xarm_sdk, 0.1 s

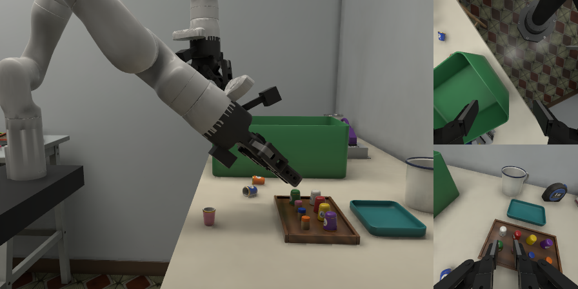R 730 -69 70, 76 13 -64, 26 -96 10, 25. L 572 264 167, 2 -8 -100, -83 55 -6, 85. Camera 654 -689 232, -6 98 -19, 100 6 0
right.set_servo_cartesian([730.2, -68.7, 69.8, 170.8, -49.6, 22.0])
right.set_gripper_position(250)
left.set_servo_cartesian([571.7, 263.8, 166.7, -176.8, -3.2, -123.6])
left.set_gripper_position(850)

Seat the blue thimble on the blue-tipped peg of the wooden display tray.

right.set_servo_cartesian([716.1, -47.1, 70.9, 171.8, -42.3, 27.8])
right.set_gripper_position(310)
left.set_servo_cartesian([571.7, 263.9, 166.7, -176.8, -3.2, -123.6])
